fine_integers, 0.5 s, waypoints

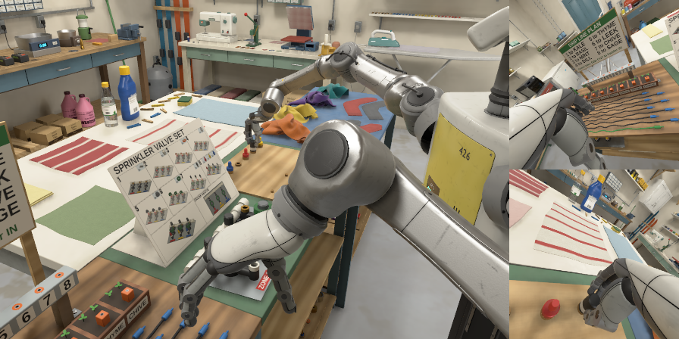R 505 -835 897, 0 0 -100, 49 -87 0, 27, tips 15 28 134, 25 71 136, 6 72 135, -11 43 71. L 560 332 1179, 0 0 -100, -100 0 0, 104, tips 9 10 133, 25 -112 135, 7 -113 135, -11 -113 131. Base. Camera 560 716 1567, -4 -89 -46, -100 4 1
50480,-83540,89658,30377,7983,-6,2696,1494,2837,13383,2531,7093,13568,648,7212,13538,-1066,4317,7125,56017,33229,117902,22215,-22211,-47,10370,877,990,13309,2489,-11246,13485,650,-11256,13531,-1134,-11316,13131,0,0,0

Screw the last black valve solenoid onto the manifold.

50479,-83544,89658,30360,7969,21,660,1599,3734,13295,2560,6273,13515,648,6610,13468,-1064,4317,7134,55984,33253,117915,22218,-22203,-37,10370,877,988,13310,2492,-11248,13484,653,-11253,13532,-1134,-11316,13131,19,26,3
